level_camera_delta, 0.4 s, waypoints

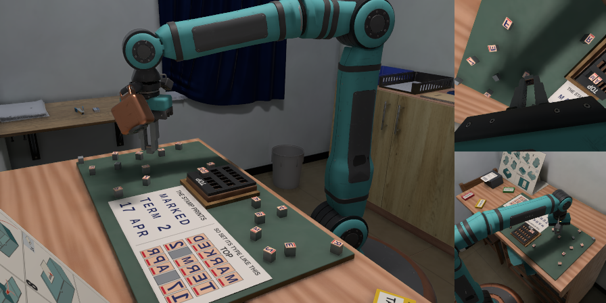R -187 320 875, 0 100 0, 97 0 -23, 15. Camera 404, 0 36 93, 100 0 0

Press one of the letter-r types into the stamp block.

R610500430499436499486
